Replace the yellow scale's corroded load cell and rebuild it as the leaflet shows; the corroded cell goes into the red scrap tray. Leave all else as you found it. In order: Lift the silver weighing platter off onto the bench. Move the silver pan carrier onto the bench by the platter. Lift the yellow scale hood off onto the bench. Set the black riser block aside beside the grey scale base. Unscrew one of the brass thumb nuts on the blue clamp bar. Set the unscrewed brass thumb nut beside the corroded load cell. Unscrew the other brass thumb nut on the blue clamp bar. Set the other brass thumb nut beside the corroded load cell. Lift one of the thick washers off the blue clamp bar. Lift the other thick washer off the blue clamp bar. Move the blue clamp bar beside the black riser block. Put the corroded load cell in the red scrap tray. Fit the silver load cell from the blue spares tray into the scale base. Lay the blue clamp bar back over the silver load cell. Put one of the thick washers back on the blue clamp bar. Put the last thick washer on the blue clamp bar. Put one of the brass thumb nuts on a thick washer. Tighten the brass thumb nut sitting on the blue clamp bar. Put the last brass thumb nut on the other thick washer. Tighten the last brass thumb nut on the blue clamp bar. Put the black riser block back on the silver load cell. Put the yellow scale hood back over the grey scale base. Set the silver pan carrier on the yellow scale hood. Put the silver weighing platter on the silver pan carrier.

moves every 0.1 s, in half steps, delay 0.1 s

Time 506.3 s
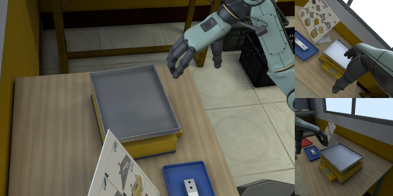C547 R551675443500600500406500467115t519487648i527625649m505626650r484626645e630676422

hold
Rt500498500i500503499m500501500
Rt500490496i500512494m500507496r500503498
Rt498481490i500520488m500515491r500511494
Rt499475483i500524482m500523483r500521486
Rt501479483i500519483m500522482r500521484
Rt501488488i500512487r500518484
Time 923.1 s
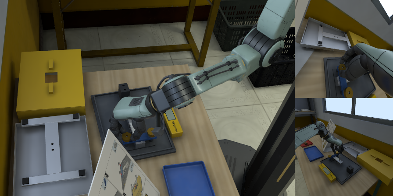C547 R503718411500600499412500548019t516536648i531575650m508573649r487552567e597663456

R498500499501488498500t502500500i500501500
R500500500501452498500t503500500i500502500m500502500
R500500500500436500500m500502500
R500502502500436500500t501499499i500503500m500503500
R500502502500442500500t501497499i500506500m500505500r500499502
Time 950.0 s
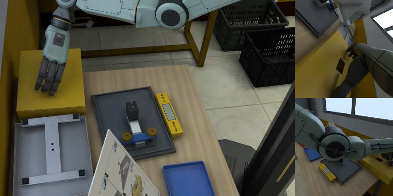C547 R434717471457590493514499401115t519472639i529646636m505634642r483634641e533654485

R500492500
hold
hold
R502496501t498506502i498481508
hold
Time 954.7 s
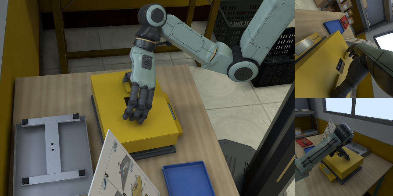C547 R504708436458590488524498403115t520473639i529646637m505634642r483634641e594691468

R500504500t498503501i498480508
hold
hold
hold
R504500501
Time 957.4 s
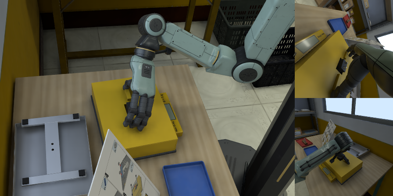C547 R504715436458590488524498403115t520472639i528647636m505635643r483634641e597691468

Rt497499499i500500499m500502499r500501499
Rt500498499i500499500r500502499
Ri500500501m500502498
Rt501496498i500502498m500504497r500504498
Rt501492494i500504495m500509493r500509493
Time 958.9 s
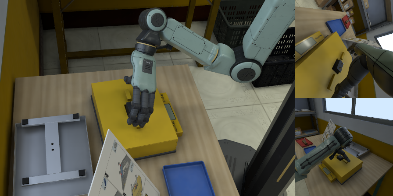C547 R505708436457590488524499403115t520462630i527650631m505650632r484651628e594691468

R500494500
hold
R500500500
Ri500499500
Rt500503503i501496504m500499501r500498501
Rt500509509i502489510m501493506r499478507
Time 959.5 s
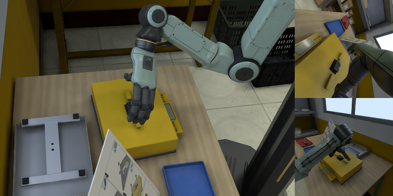C547 R505706436458590488524499403115t520462630i527649632m505650632r484650628e594691468

Rt501516514i503485514m502484513r500424499
Rt497519513i502481513m503484513r501409470
Rt501516509i501484508m502482511r503429445
Rt501510504
Rt501505502
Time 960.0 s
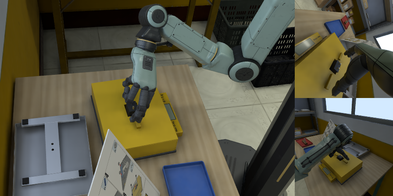C547 R505706436458590488524499403115t520486647i530623650m508628649r486549586e594691468

Rr501499494
Rt499500500
hold
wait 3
R498482499500502500500t500503501i501500499m500496500
R493464496500506498500t500506501i501497499m500493500
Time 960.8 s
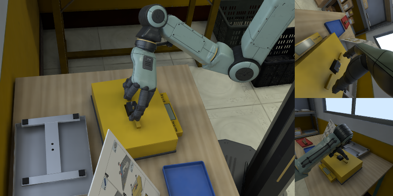C547 R504705436458590489524499403115t520487648i530619651m508625650r487548580e593690468

R480466486501516496500t500509501i501494499m500490500
R466476479501526494500t500511500i500494498m500490500
R457486473501532494500t500511500i500493499m500489500
R454494472501536494500t500511500i500492500m500489500
R454498472500538492500t500510500i500490500m500489500
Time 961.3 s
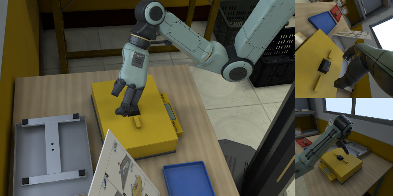C547 R495699431462592500499499400085t520503649i531608650m508608650r487548580e586689466

R454500472500536492500t500511500i500489500m500489500
R454504472499536494500t500511500i500489500m500489500
R454506472497538495500t500511500i500490500m500489500
R454508472497538495500t500509500i500495500m500495500
R452508472497536495500t500502500i500495500m500496500
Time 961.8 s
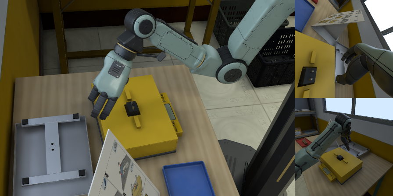C547 R482700423471595511463499407053t520520649i531593650m508592650r487548580e579687461

R453510474497536495500t500502500m500498500
R453510474497536495500i500498500
R453512474495536495500t500508499i500496499m500496499r500500498
R453514474495536495500t500502500i500499500m500499500r500500499
R455516474495536495500i500501500r500500501
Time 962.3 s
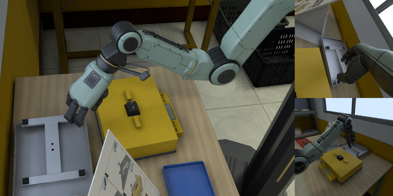C547 R470703416483597515434500425044t520525648i531588649m508588649r487548579e570683456

R455518474495538495500m500502501r500500501
R453518474493538498500i500501500
R453520474493536498500
R453524476493536498500
R453526476493536498500
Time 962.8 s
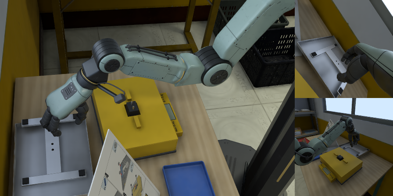C547 R457709409493599514411500454047t520523649i531590650m508590650r487548580e562678449

R455532476491536498500
R458536479492534500500
R470540485496524501500
R484538492498514500500
R494526499
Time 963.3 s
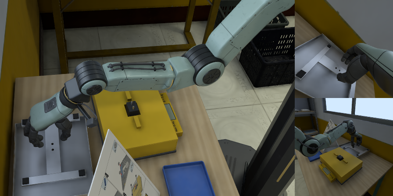C547 R447719404499600509402501478047t520523649i531590650m508590650r487548580e555672444

R500512502
hold
R500500500
hold
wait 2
R500518500500502500500
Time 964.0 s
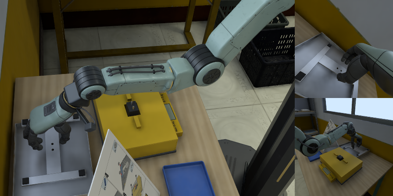C547 R447720404498600509402500478047t520523649i531590650m508590650r487548580e555672444

R500536500t500502500i500499500m500498500
R500534500498500500500t500505500i500495500m500494500
R500524500t500509500i500492500m500491500
R500512500500500500500t500511500i500490500m500490500
Rt500499500i500495500m500498500
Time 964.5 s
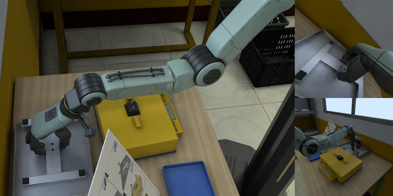C547 R447727404498600509402500479037t520528649i531584650m508584650r487548580e556673444

Rt500507498i500498499m500496498
Rt502522494i499492498m500490496r500500497
Rt503536488i498486495m499484493r500500496
Rt504538487i498484495m499482493
Rt504538487i498482495m499481493r500500497
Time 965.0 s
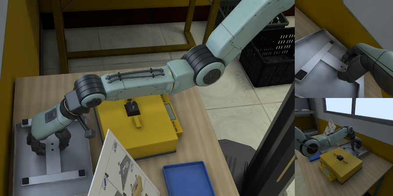C547 R447727404498600509402500479034t520529648i531582649m508582650r487549576e556673444

Rr500500497
Rr500500497
Ri498483495r500501497
R500496500r500501497
R500478502
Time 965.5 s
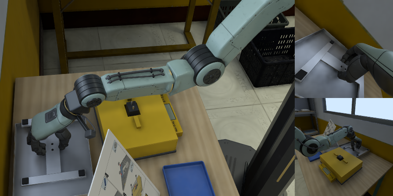C547 R447727404498600509402500479033t520529649i531582650m508582650r487549572e556673444

R501456504r500501497
R506444509
R516444517
R538446528498498499500r500501498
R558448535
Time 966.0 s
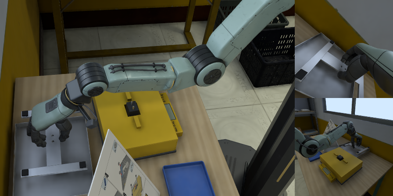C547 R450715406498600508402500479033t520529649i531582650m508582650r487550569e559675446

R576454541498498499500
R588456542498496499500
R595462543495496497500
R595466545
R596472547497496497500
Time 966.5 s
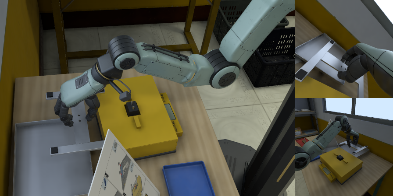C547 R473704418497600504403498476033t520529649i531582650m508582650r487551567e577685455

R596478549497496497500
R597484551497496495500
R597490551497496495500
R583502546497498497500
R566516535
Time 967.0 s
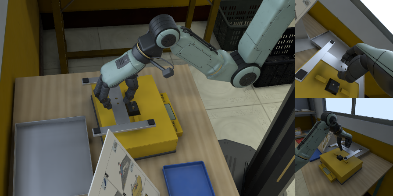C547 R499699431498600500404499473033t520529649i531582650m508582650r487551567e598691464

R540526521500498498500
R518530508
R505522503
hold
R500500500500500498500
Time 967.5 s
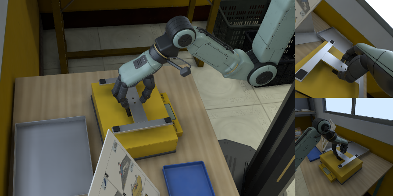C547 R507705435499600500404499472033t520529649i531582650m508582650r487551567e607692466

hold
hold
R498498500502500501500
R498502500505498503500
R500508500
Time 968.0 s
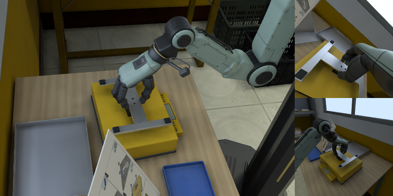C547 R506706435499600501404499472033t520529649i531582650m508582650r487551567e606692466

R500514500
R500516500
R502516500
R502510500
hold
